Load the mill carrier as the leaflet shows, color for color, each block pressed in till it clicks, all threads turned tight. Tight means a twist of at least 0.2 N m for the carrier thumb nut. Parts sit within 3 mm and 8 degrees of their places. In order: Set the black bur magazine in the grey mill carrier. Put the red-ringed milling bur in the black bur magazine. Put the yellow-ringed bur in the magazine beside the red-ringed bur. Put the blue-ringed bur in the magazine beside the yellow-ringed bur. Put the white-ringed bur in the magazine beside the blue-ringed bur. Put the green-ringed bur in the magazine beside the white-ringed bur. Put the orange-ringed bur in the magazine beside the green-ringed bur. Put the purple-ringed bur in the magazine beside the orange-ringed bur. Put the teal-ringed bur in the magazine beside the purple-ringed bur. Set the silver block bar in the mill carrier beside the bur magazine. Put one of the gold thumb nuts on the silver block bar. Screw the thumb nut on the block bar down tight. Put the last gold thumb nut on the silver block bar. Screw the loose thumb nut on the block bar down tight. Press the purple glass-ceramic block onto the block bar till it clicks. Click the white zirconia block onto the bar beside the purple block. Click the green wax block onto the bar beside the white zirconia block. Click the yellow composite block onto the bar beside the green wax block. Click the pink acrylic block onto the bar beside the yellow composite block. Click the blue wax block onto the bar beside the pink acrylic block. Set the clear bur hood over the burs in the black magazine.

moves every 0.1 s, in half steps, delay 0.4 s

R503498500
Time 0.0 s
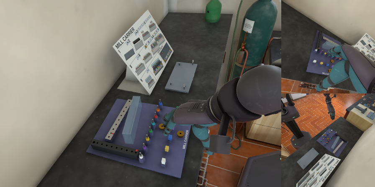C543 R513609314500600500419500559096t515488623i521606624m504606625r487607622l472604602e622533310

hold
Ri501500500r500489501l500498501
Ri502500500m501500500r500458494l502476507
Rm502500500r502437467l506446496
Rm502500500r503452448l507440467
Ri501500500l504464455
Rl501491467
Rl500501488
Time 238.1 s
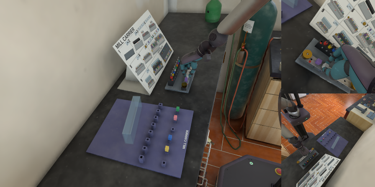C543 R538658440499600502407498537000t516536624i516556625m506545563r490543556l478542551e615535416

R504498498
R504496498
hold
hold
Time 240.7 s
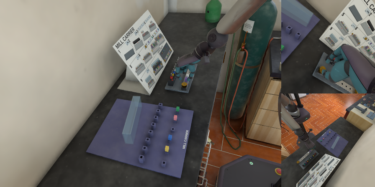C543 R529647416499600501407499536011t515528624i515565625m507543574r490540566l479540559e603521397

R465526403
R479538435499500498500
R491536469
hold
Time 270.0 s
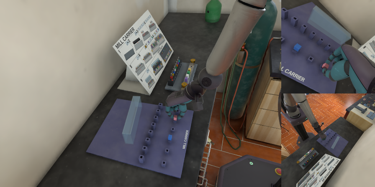C543 R514660376500600500405500531003t515533624i516560625m506543574r490540566l478539560e572525373

R502500499t501514495i502486494m500500497r500500497
Rt502515494i503486494m500500497r500500497l501500497
R502488499t502516495i502485495m500500497r500500497
R503468501m500500497r500500497l501500497
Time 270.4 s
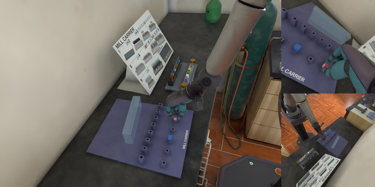C543 R514660376500600500405500531001t515534624i516558625m506543574r490540566l479539559e572525373

R510448515t502515495m500500497r500500497
R520432539500502500500i503485494m500500497r500500497l500500498
R530434574m500500497r500501497l500500498
R543446604500504500500
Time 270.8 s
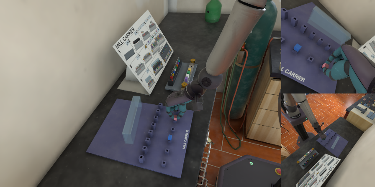C543 R514658376500600500405500531000t515536624i516557626m506543570r490540562l479539556e573524373

R552464626m500500497r500501498l500501498
R557476637501504502500
R557482641
R558484643501504502500m500501498r500501499l500501499
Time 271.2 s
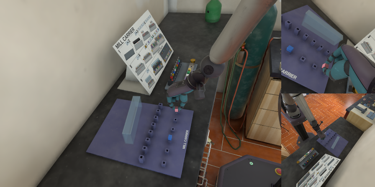C543 R517649384500600500405499532000t515536624i517557625m506544566r490540558l479539553e583518374

R558484643
R558484643501504502500
R560486642499504503500t503515495r499501499l500501500
R560486642499504503500
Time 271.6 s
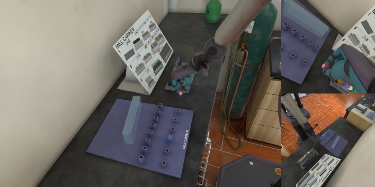C543 R525646405499600501406499534000t515536624i517557625m506544564r490541557l478541552e596518388

R560486642501504502500
R558488643501504502500
R556502640501506502500
R555524632
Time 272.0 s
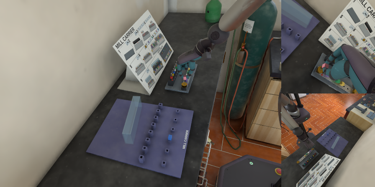C543 R534644427499600500406498535000t515536624i517557625m506545563r490542556l478542551e612523402

R545546607
R530560570
R518554536500502500500
R509536513
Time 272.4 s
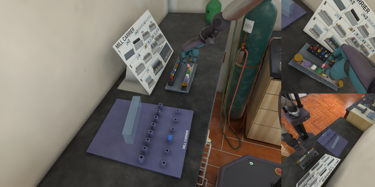C543 R542644449498600501407498538000t515536624i517557625m506545563r490542556l478542551e626531412

hold
hold
hold
hold
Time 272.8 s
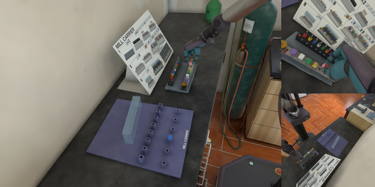C543 R546652458498600500408498538000t515536624i517557625m506545563r490542556l478542551e629539420

hold
hold
R500498496
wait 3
Rt504515494r500501500
R501498497
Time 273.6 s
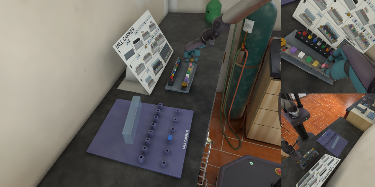C543 R546653458498600501408498539000t515536624i517557625m506545563r490542556l478542551e629540420

hold
hold
R501502497502504499500
R501506497504506500500
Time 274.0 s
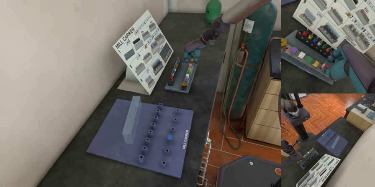C543 R546653458498600501408498539000t517535624i517557625m506545563r490543556l478542551e629540420

R501508497
hold
R502504499
R502504499
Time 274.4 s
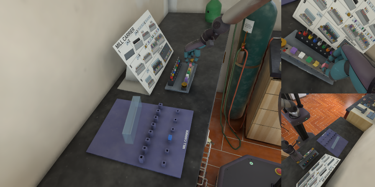C543 R546653458498600501408498540000t517536624i517557625m506545563r490543556l478542551e628539419

R501504497
R501504497
R501506497
R501508497t501515495
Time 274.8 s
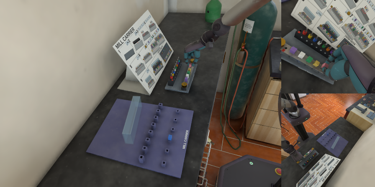C543 R546654458498600502409497541000t517536624i517557625m506545563r490543556l478542551e627539419

R502510499
R502510499
hold
R501504497
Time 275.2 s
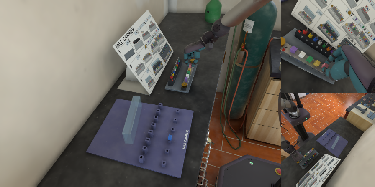C543 R546655458498600502409497541000t517536624i517557625m506545563r490543556l478542551e626540420

hold
hold
hold
R501500497t502519493i502482492
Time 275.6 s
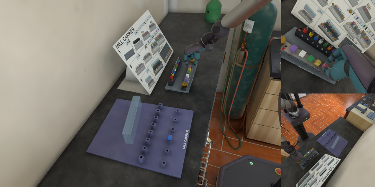C543 R546657458498600502409497541000t516535624i517557625m506545563r490543556l478542551e626540421

R501502497t504529487i505472486m500500501
R501506497t505533484i507469483
R502510499
R502516499
R502520499t504532484m500500499
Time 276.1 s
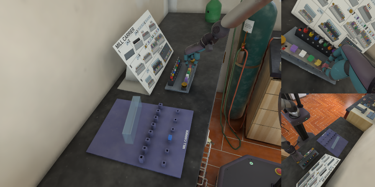C543 R546657458498600502409497541000t516535624i516557625m506545563r490543556l478542551e626541421

R501520497
hold
R501508497t503532484i507468482
R501498497
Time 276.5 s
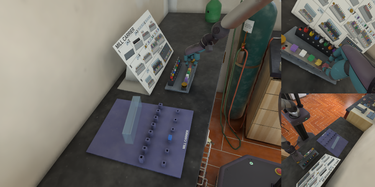C543 R546658458498600503409497541000t516536624i516556625m506545563r490543556l478542551e626541421

R501496497
hold
hold
hold
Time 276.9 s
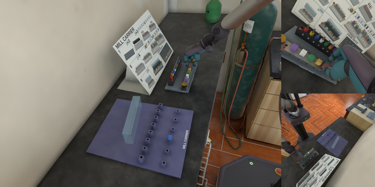C543 R546658458497600503409497541000t516536623i516556625m506545562r490543556l478542551e626541421

Rt502525489i505475488
Rt501509497i502491497
Rt500499500i500501500
Rt500497500i499503500
Rt500496500i499505500
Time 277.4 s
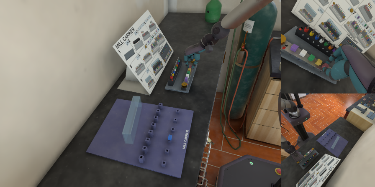C543 R546658458498600502409497541000t516536624i516556625m506545562r490543556l478542551e626541421

Rt500494500i499507500m500499505r500498503l501498503
Rt499495500m500499504r500499503l500499503
Rt500498500i500503500m500499507r500498506l500499504
R501494497t500500501m500500504r500500504
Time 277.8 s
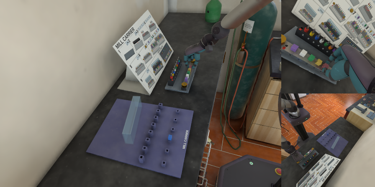C543 R546658458498600502409497541005t516532624i516560625m506545562r490543556l478542551e626541421

R499474494m500500503r500500504
R495454480m500500502r500500502l500500502
R480444447500498500500m500500502r500500502
R465446408m500500502r500500502
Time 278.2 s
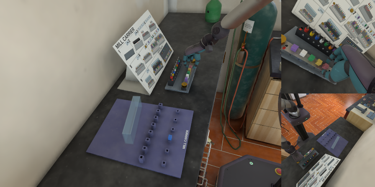C543 R546658458498600502409497541011t515528624i515566625m506543569r490541562l478540555e626541421

R454462376499496498500m500500502l501500501
R447474359499496498500m500500502r500499501
R446484352499496498500r500499501
R446488351l500499501
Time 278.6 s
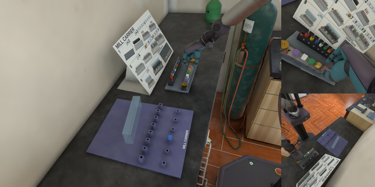C543 R544651452498600502409497541011t515529625i515566625m507543572r490541565l478540557e624534416

R447490350499496498500
R447492350
R446492351500496500500l501500501e413466402
R446492351500496500500e420472397
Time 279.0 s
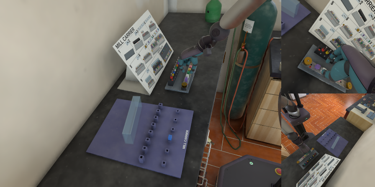C543 R535648430499600502408498539011t515529625i515566625m507543573r490540566l478540558e610524404

R446490351500496500500e426478392
R446490351499496498500e429482381
R446490351497496499500e436486376
R446492351e444490369
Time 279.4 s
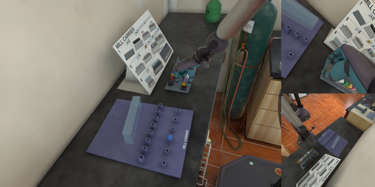C543 R526647407499600502407498537011t515529625i515566625m507543574r490540566l479539559e596519389

R446492351500496500500
R445492349500496500500
R445498349500494500500
R448510356
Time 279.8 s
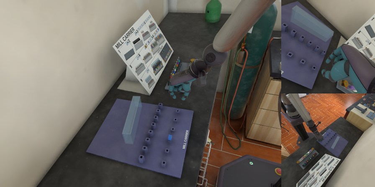C543 R518646385500600501406499535011t515529625i515566625m507543574r490540566l479539560e585516370

R461528386
R474544421500496500500
R488538459
R496524482
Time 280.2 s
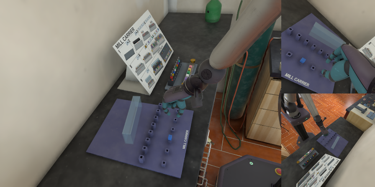C543 R509646362500600501406500533011t515529625i515566625m507543574r490540566l479539560e579517349

hold
hold
hold
hold
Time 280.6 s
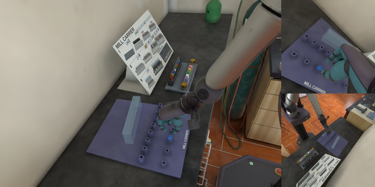C543 R505651352500600501405500532011t515529625i515566625m507543574r490540566l479539560e573521342

hold
hold
R504500503
R504500504
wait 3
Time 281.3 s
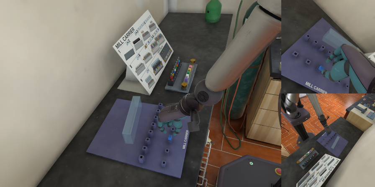C543 R505652352500600501405500532011t515529625i515566625m507543574r490540566l479539560e573522342

hold
R503508501
R501518502498502501500
R501530502
R501536502
R503534501
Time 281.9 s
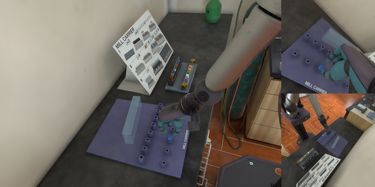C543 R505652352500600501405500532011t515529625i515566625m507543574r490540566l479539560e572522343

R503528501
R502518499
R503510501
hold
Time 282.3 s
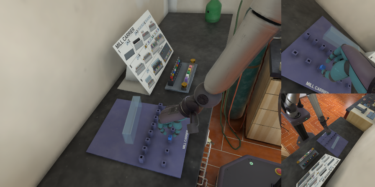C543 R505656352500600500405500533011t515529625i515566625m507543574r490540566l479539560e568525346

hold
hold
Rt499506500i500495500
hold
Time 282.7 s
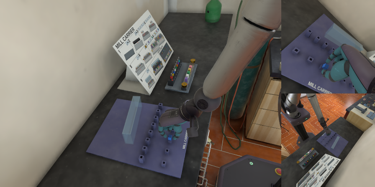C543 R505660352500600500405500533011t515529625i515566625m507543574r490540566l479539560e566526347

Rt500506500i500495500
Rt500506500i500495500
Rt500506500i501495500
Rt500504499i500497499
Rt501509497i501491497m500501499r500500498l500500499
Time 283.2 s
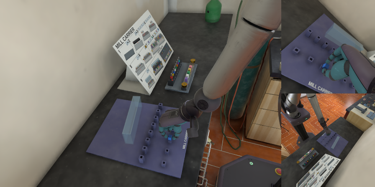C543 R505660352500600500405500533004t515534625i515561626m507543574r490540566l479539560e566526347

Rt502515494i503486494m500500497r500500497l500500497
R503494501t502516494i503484494r500500497
R503476501t502517494i503483494m500500497r500500497l501500497
R505454506m500500497r500500497
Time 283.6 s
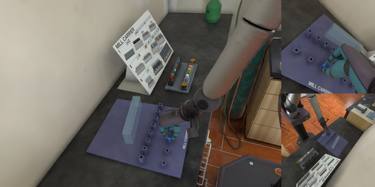C543 R505660352500600500405500533000t515536625i516560626m507543574r490540566l479539560e566526347

R514436533m500500497r500500497l501501498
R527430567m500500497r500500497l500500498
R542442602500502500500
R551460629i502484494m500500497r500501497l500500498
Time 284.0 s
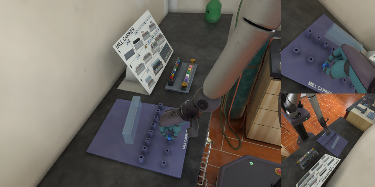C543 R505658352500600500405500533000t515537625i517559626m507543570r490540562l479540556e568525346

R558476643500502500500
R561484648501502502500
R561486648501502502500m500501498r500501499l500501499
R561488648501504502500
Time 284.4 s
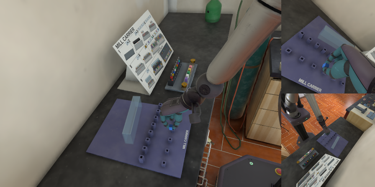C543 R509649362500600500406500533000t515537625i517558626m507544567r490540559l479540554e577518354

R562488650
R561488653t503517494m500501499r499501499l500501499
R563488652
R563488652501504502500
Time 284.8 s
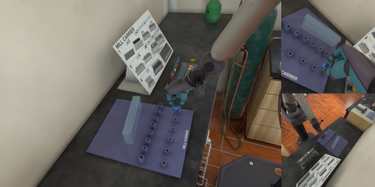C543 R518646384499600500406499534000t515537625i517558626m507544564r490541557l478541552e586516373

R563488652
R563488652
R563488652501504502500
R563488652
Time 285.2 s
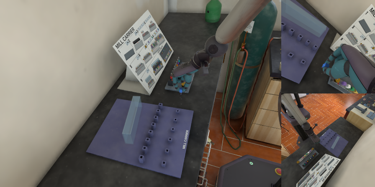C543 R526645407499600500406499535000t515537625i517558626m507545563r490542556l478542551e600518391

R563490652
R562494650501504502500
R559512645
R554534632e560574566
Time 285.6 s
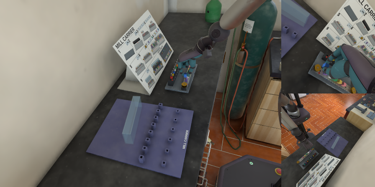C543 R535643430499600501407498537000t515537625i517558626m507545563r490542556l478542551e617524404

R542554598
R528562560500502500500
R513550527
hold
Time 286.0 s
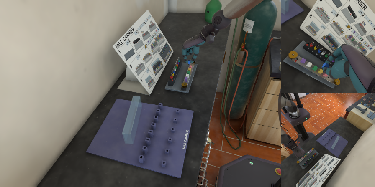C543 R544643453498600501408498538000t515537625i517558626m507545563r490542556l478542551e630534415

hold
hold
hold
hold
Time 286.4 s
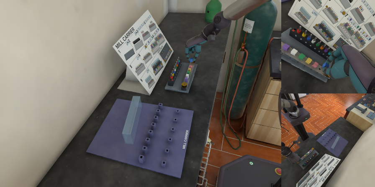C543 R548652464498600500408498539000t515537625i517558626m507545563r490542556l478542551e632542421

hold
hold
R499498494
hold
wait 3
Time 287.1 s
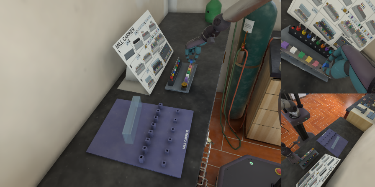C543 R549653464498600501408498539000t515537625i517558626m507545563r490542556l478542551e632542421

R501500497501502502500t504517494r500501500
R503504496504506503500
R504506496504508503500
R504506496
R503506496
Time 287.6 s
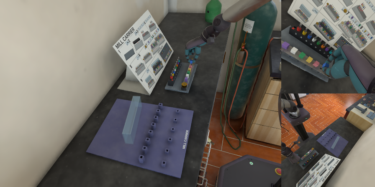C543 R548653463498600501408498539000t515537625i517558626m507545563r490542556l478542551e631542421

hold
R501504497
R501504497
R501506497
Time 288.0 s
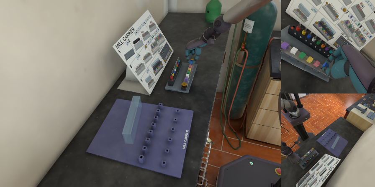C543 R549654463497600502409496542000t517537625i517558626m507545563r490543556l478542551e631541421

R501508497
R501498497
hold
R501498497
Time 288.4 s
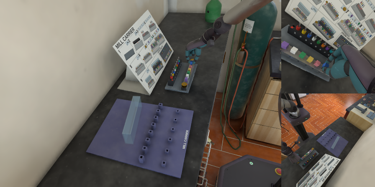C543 R549655463497600503409496542000t517537625i517558626m507545563r490543556l478542551e630542421

hold
hold
hold
hold
